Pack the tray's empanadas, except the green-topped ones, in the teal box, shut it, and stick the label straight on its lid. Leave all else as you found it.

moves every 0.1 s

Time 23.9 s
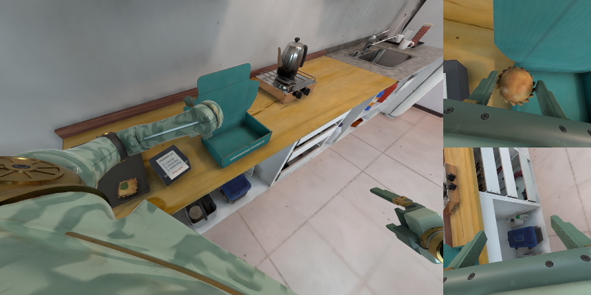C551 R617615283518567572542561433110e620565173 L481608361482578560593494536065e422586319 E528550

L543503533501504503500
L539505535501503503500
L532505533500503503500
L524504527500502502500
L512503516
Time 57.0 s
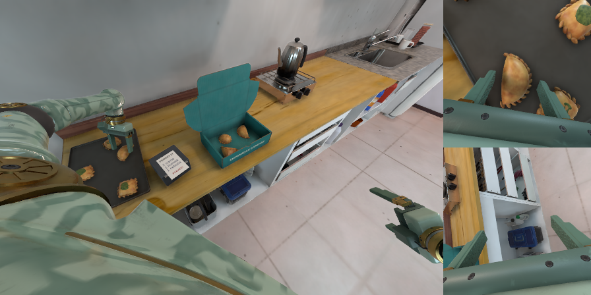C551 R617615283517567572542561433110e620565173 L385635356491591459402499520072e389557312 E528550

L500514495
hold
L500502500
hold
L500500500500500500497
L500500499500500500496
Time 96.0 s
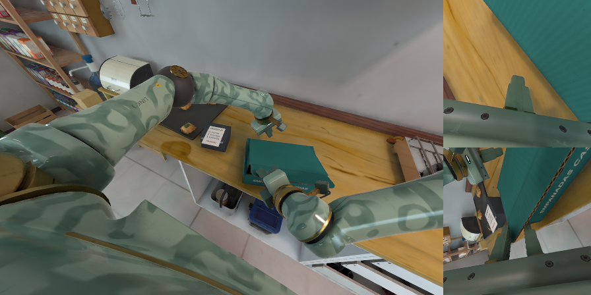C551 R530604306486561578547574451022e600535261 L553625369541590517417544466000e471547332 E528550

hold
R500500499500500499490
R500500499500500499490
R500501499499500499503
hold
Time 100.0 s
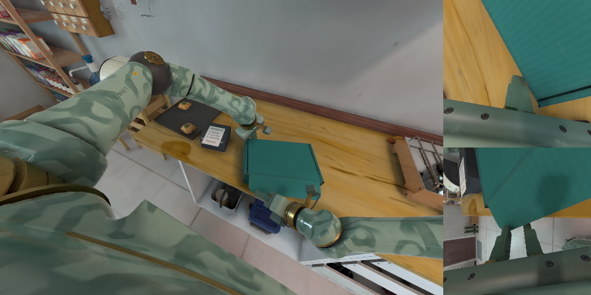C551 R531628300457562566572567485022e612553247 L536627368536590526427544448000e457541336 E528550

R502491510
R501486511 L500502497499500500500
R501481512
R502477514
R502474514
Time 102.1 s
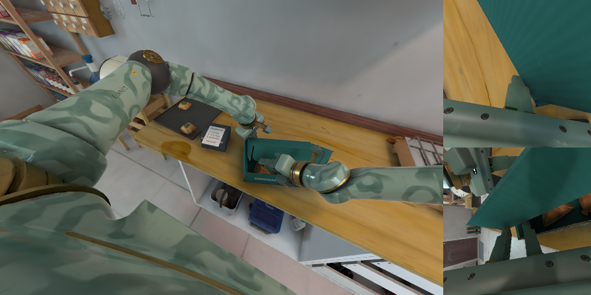C551 R535609320456562565573567486021e608533253 L536626368536590526427544447000e457540336 E528550

R496476467498508504500
R495469465496511507500
R496470474494513509500
R497474485494515509500 L500505499
R497477496494516509500
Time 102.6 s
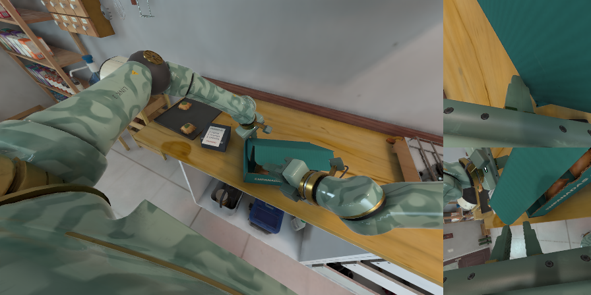C551 R533596306462562569559573467021e612525247 L536627368536590525427544447000e457541336 E528550

R498479505494515508500
R499484513491514506500
R499489519489514504500
R498492523488514503500
R497492524487513502500
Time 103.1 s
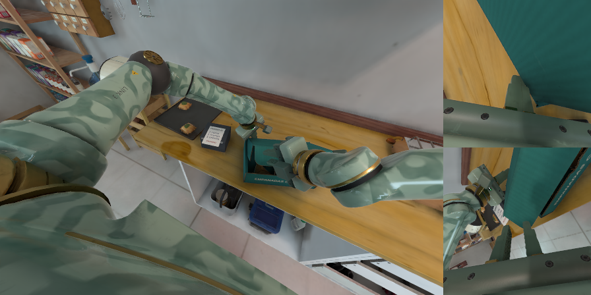C551 R532589312473568568541572444021e604514252 L536627368536590525427544447000e457541336 E528550

R498493524487513501500
R498493523487513501500
R498494520489511501500
R499494516492509501535
R500497509495505501500e486492503
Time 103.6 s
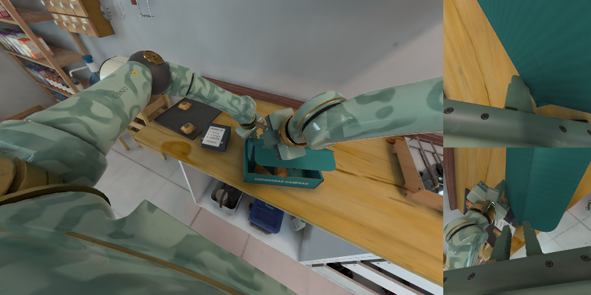C551 R531585325485582555523557421026e588502257 L536627368536590525427544447000e457541336 E528550

hold
hold
R500499499
hold
hold
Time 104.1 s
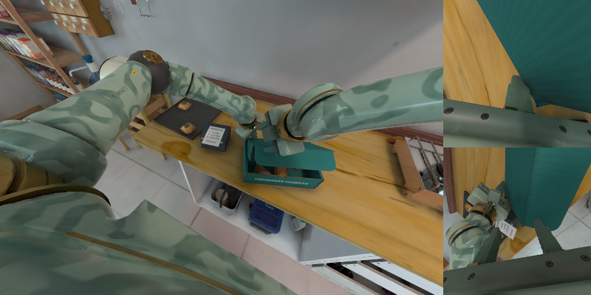C551 R531585325485583554522556420056e586500257 L536627368536590525427544447000e457541336 E528550

hold
hold
hold
R501501500
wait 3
R500511497497500499500
R500523494493499498500
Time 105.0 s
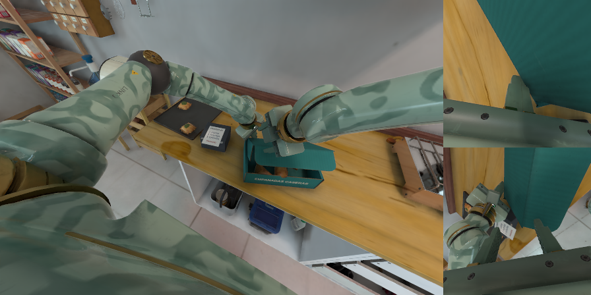C551 R531587325486584553522554419056e586501258 L536627368536590525427544447000e457541336 E528550

R499529492491499497500
R499528491491500497500
R499526491491500497500
R499524493492500498500
R500518497
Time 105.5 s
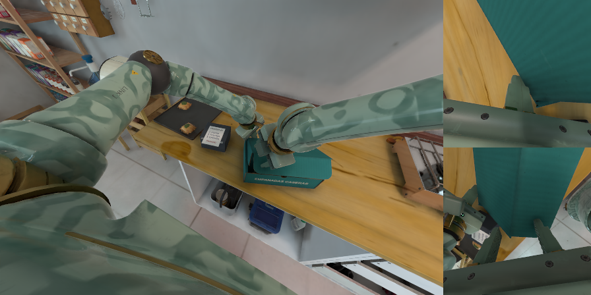C551 R530600321489591539525541412056e582508264 L536627368536590525427544447000e457541336 E528550

R501512502500500500500
R502507507506500502500
R502505509512500503500
R503503511515500504500
R503501513515500504500
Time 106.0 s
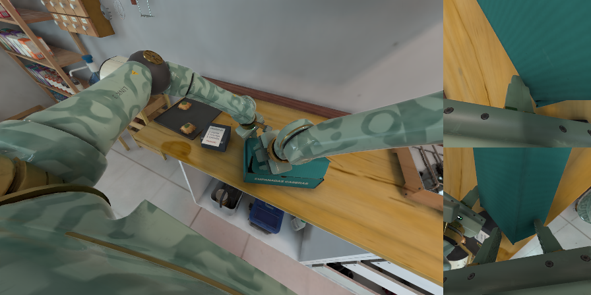C551 R531605323486586549523551417057e585513265 L536627368536590526427544447000e457541336 E528550

R503501513514500504500
R502504512511500503500
R501509507507500502500
R500514501e505518502
R500518497
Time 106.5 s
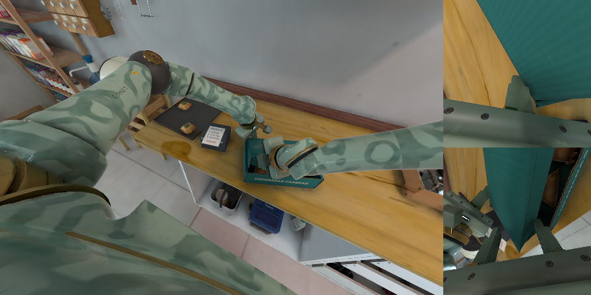C551 R531609326483577561520564426057e592524265 L536627368536590526427544447000e457541336 E528550

R499520493501500499503
R499515484
R498509477
R499503483
hold
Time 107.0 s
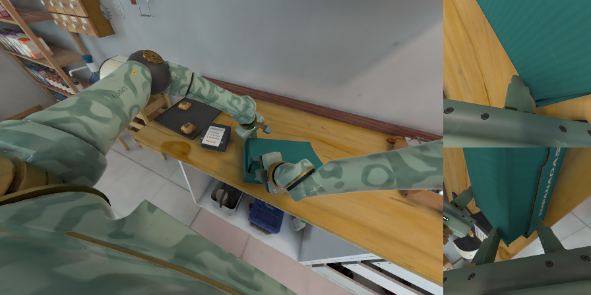C551 R531615318483577562520564426060e595531264 L536627368536590525427544447000e457540336 E528550

hold
hold
hold
hold
R499509498
R499519496
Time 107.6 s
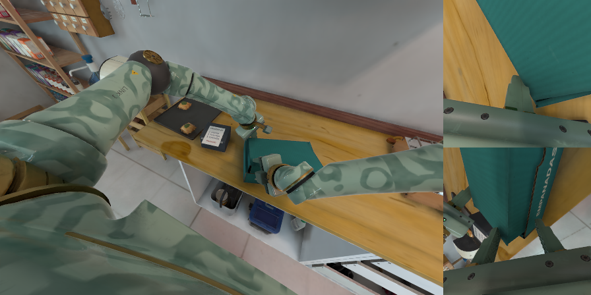C551 R530618318483577562520564426060e595532264 L536627368536590525427544447000e457540336 E528550

R499522496
R499520497 L500501501
R500517498 L501491506
R500515498 L499478511501500500500
R500509498 L490469508504498496500
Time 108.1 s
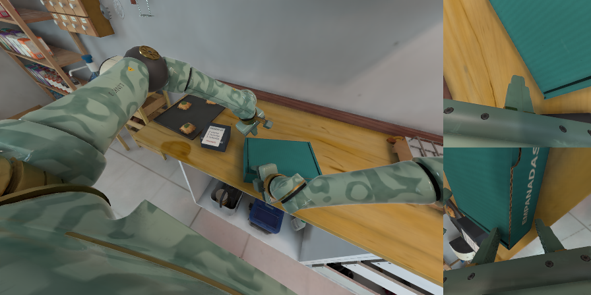C551 R530627316483576562520564426060e595542264 L536621370536589526428545448000e456539336 E528550

R500500499 L479468501507496491500e458487502
R500486499 L468476491508495488500e439503500
R499470500500499500500 L461484483509495486500e427524494
R500457501 L457491478510495484500e423539485
R503453502499498500500 L457493478510494484528e428544476
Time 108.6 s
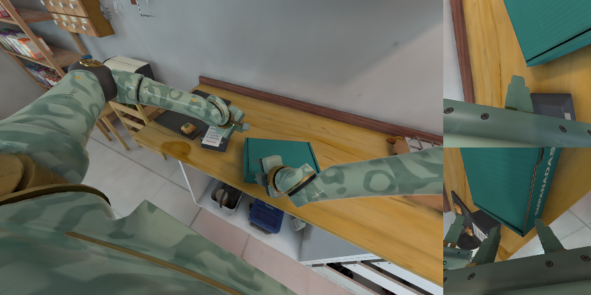C551 R530616316483576562521565427060e596533263 L519612365551576541443566450000e425544334 E528550

R510465505499494500500 L464497480509495486500e440547470
R517478511499491500500 L470500484507496489500e452545467
R520485513500490500500 L473502487506496490500e460540465
R514489510500493500500e509491489 L480501492505497493500e473526473
R505495504500497500500e515514492 L490501496
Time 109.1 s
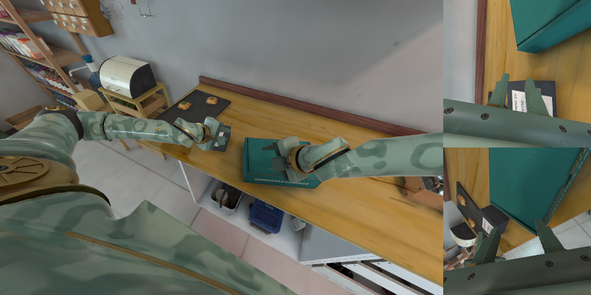C551 R538603321474577558531564430060e600519257 L503612356561558554461581456028e401564319 E528550

Re519530493
Re520539491
Re517542491 L500501500
Re514543490
Re510546490
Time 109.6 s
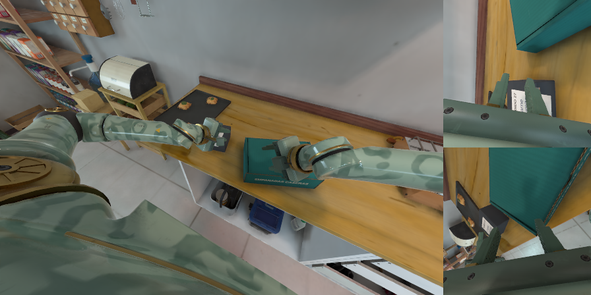C551 R538603321474577558531564429060e609538252 L503612356561558554461581456028e400565318 E528550

Re508544489
R500501499500500500500e503545490
Re499546490
Re495546489
R500500500500500500460e492544489
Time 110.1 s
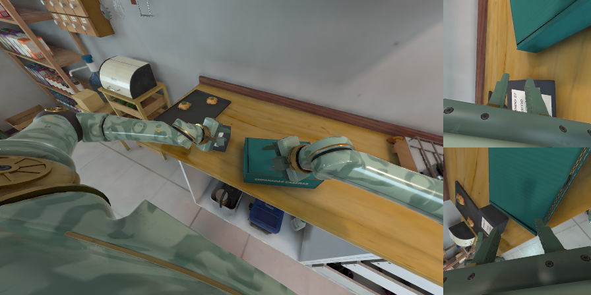C551 R538604321474577558532563429057e610562246 L503612356561558554461581456028e400565318 E528550

R506499504500497500460e496529490 L494502495502499498500
R514499509501494500460 L485506490503498494500
R518497512501491500480 L479507488505497492500
R520496513500490500500 L477507488506496492500
R521497513500490500500 L478508487506496491500
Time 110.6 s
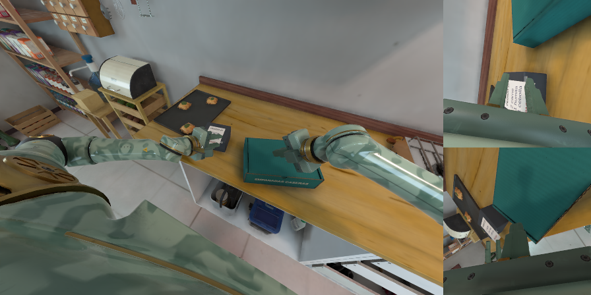C551 R546602326467578554541563434000e611567243 L495615351564547560472588461028e391574305 E528550

R523500514500490500500 L477510487506496491500
R523500514500490500500 L476512486506496491500
R528502516500488500500 L476512486507496491500
R535505520500485499500 L476511486507496491500e500531428
R541508523499483499500 L481509490505496494500e505525439
